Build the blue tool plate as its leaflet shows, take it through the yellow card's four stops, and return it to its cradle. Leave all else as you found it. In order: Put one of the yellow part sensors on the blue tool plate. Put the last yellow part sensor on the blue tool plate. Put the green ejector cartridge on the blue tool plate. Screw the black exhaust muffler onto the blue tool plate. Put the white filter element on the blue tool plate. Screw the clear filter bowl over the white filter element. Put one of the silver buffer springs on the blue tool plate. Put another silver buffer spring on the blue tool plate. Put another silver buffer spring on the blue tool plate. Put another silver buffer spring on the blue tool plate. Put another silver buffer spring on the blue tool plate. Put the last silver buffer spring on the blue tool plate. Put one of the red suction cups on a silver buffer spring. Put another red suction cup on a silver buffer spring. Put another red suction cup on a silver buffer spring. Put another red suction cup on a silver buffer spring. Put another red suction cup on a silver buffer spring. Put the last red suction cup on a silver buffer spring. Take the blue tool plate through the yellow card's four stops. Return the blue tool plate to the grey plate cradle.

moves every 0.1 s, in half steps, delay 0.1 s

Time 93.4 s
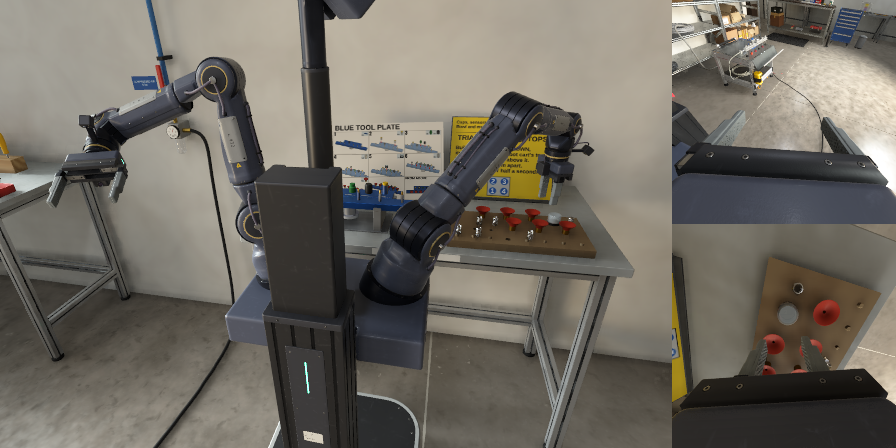C527 R662630537499600500513500401049e606553487 L370576443510541409401500489110e437525494

R521522494
R503518497
R499512498502500499500
R499504498
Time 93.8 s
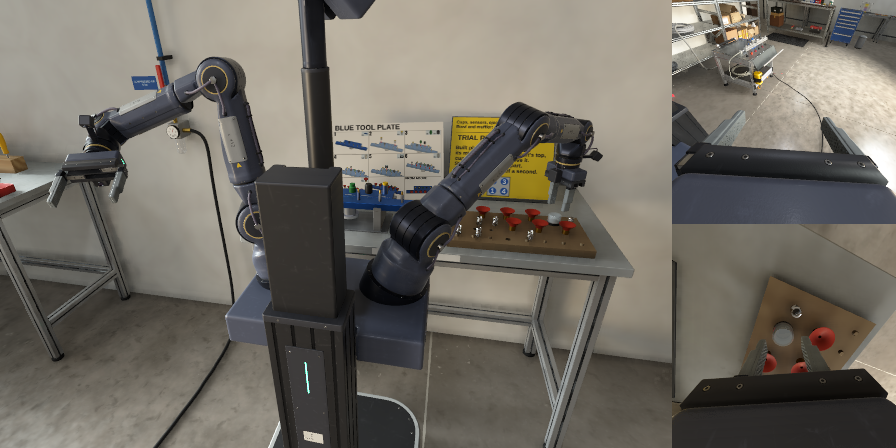C527 R668635536500600499523499403049e609558488 L370576443510541409401500489110e437525494

hold
hold
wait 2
R497498500
R494498499
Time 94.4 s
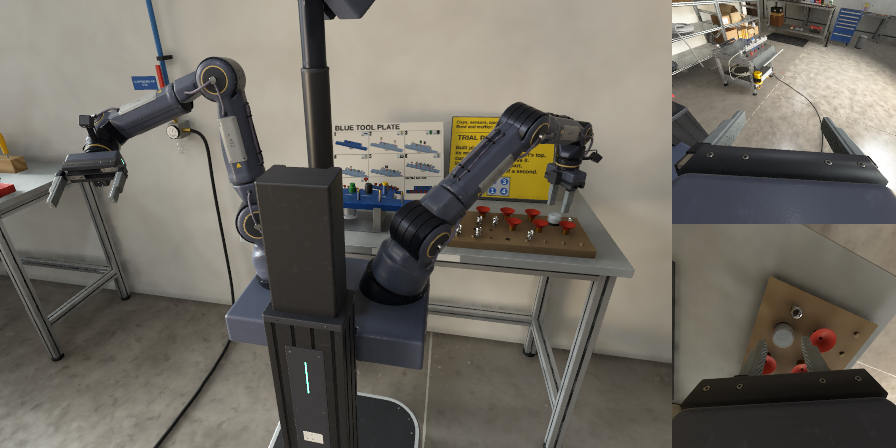C527 R668636536500600500523500403049e609558488 L370576443510541409401500489110e437525494

hold
hold
hold
R497510500
R496522501
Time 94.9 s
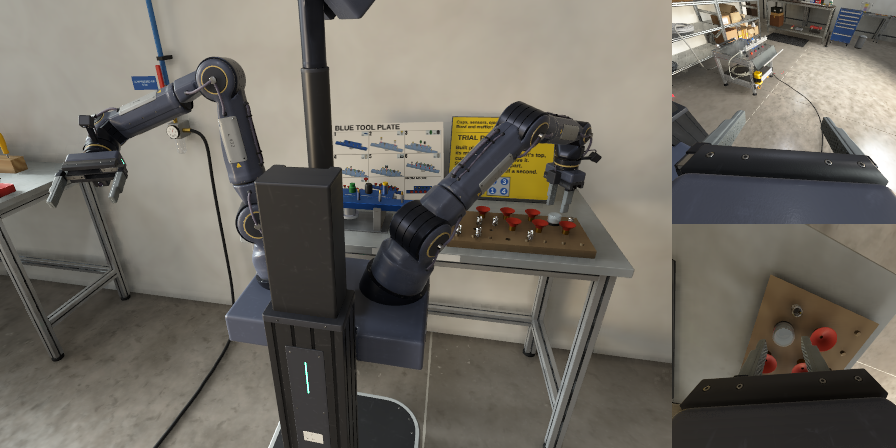C527 R668636536500600500523500403049e609558488 L370576443510541409401500489110e437525494

R496536501
R499540498
R499534498
R499524498
